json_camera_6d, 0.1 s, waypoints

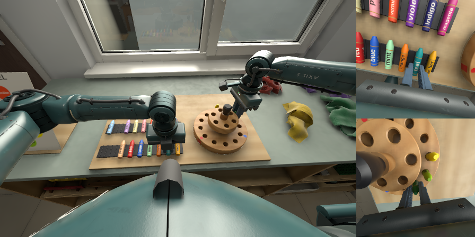R 231 -17 537, -1 66 75, -19 -74 65, 17. L -35 109 476, 0 65 76, 100 -5 4, 14. Base. Head -3 49. Camera 467, 0 -66 -75
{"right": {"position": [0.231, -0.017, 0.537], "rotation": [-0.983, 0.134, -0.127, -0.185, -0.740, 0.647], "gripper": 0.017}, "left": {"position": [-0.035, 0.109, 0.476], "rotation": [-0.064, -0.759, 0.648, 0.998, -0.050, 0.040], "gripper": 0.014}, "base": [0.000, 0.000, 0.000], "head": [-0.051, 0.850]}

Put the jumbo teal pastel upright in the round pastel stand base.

{"right": {"position": [0.231, -0.030, 0.522], "rotation": [-0.983, 0.132, -0.130, -0.185, -0.740, 0.647], "gripper": 0.021}, "left": {"position": [-0.025, 0.079, 0.457], "rotation": [-0.032, -0.856, 0.516, 0.999, -0.030, 0.012], "gripper": 0.009}, "base": [0.000, 0.000, 0.000], "head": [-0.058, 0.850]}
